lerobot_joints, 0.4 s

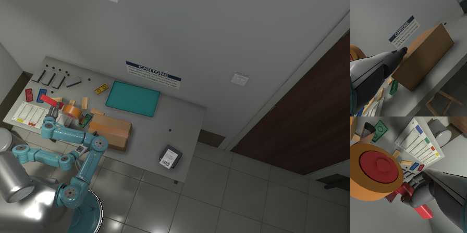R joints 86 16 -71 110 25 -82 -72, 596 9 313, 100 -7 1, 5 62 -78, 16, tips 16 32 123, 22 64 125, 4 62 125. L joints 58 -7 -89 97 -9 -84 75, 427 -181 72, 36 -15 -92, -85 35 -39, 30, tips 56 -104 74, 26 -143 97, 5 -153 101. Torso joints 261. Base. Camera -28 -658 1758, 41 -3 -91, 11 -99 8
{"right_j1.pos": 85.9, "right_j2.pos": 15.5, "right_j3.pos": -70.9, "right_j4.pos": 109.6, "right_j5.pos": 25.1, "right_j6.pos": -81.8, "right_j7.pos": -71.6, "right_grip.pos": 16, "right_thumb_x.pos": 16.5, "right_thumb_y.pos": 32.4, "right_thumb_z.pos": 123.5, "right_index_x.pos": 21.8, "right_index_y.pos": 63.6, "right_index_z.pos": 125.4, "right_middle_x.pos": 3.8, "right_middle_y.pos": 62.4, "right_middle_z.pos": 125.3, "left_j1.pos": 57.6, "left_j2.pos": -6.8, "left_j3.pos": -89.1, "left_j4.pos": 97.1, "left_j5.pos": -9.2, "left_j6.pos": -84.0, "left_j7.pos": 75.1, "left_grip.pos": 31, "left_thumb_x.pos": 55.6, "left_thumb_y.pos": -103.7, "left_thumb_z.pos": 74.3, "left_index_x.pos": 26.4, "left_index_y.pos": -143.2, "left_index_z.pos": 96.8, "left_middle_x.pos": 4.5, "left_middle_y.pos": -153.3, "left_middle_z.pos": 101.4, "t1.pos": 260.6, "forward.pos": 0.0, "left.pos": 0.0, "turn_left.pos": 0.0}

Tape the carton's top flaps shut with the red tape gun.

{"right_j1.pos": 85.9, "right_j2.pos": 14.0, "right_j3.pos": -73.5, "right_j4.pos": 107.7, "right_j5.pos": 24.6, "right_j6.pos": -82.4, "right_j7.pos": -73.4, "right_grip.pos": 1, "right_thumb_x.pos": 9.5, "right_thumb_y.pos": 56.4, "right_thumb_z.pos": 113.0, "right_index_x.pos": 19.8, "right_index_y.pos": 44.9, "right_index_z.pos": 118.3, "right_middle_x.pos": 4.1, "right_middle_y.pos": 51.8, "right_middle_z.pos": 120.5, "left_j1.pos": 55.4, "left_j2.pos": -6.5, "left_j3.pos": -90.7, "left_j4.pos": 93.4, "left_j5.pos": -11.7, "left_j6.pos": -80.3, "left_j7.pos": 76.9, "left_grip.pos": 31, "left_thumb_x.pos": 55.7, "left_thumb_y.pos": -103.6, "left_thumb_z.pos": 74.3, "left_index_x.pos": 26.2, "left_index_y.pos": -143.3, "left_index_z.pos": 97.5, "left_middle_x.pos": 4.5, "left_middle_y.pos": -153.8, "left_middle_z.pos": 101.0, "t1.pos": 260.7, "forward.pos": 0.0, "left.pos": 0.0, "turn_left.pos": 0.0}
